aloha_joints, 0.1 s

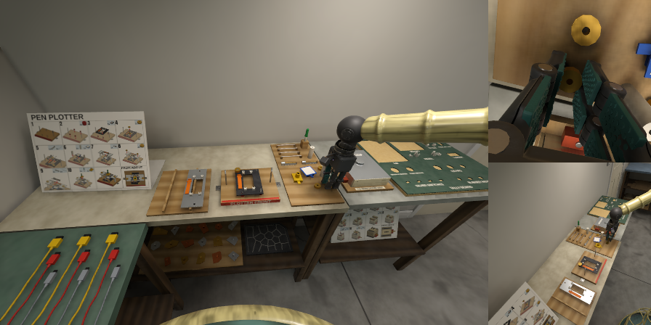R joints 140 57 31 118 -74 -67 -48, 632 -367 36, 0 0 -100, 100 3 0, 20. Torso joints 530. Base. Head -3 39. Camera 136 -5 550, 78 -4 -63, -5 -100 0
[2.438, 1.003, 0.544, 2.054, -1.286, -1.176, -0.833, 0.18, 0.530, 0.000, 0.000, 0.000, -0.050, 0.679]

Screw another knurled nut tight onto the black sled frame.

[2.454, 1.006, 0.552, 2.052, -1.272, -1.195, -0.846, 0.00, 0.530, 0.000, 0.000, 0.000, -0.049, 0.680]
